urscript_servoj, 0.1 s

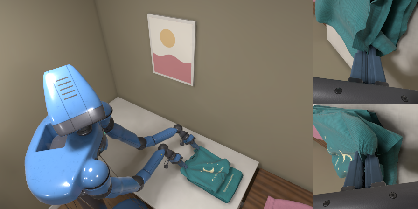R joints -49 30 65 -45 -84 -2, 574 113 898, 64 -33 -69, -51 49 -71, 7. L joints 17 27 68 43 -68 24, 710 265 897, 60 -47 -64, -47 45 -76, 4. Torso joints 689. Base. Camera 355 -794 2286, 5 77 -64, 99 -13 -8
servoj([-0.8551, 0.5281, 1.1422, -0.7852, -1.4698, -0.0341]) # right
rq_move(235) # right
servoj([0.3029, 0.4755, 1.1904, 0.7464, -1.1881, 0.4248]) # left
rq_move(245) # left
set_torso([0.689])
set_base([0.000, 0.000, 0.0000])

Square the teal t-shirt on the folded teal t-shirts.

servoj([-0.8773, 0.5253, 1.1245, -0.7893, -1.4726, -0.0044]) # right
rq_move(240) # right
servoj([0.3168, 0.4621, 1.1952, 0.7531, -1.1899, 0.4083]) # left
rq_move(255) # left
set_base([0.000, 0.000, -0.0002])
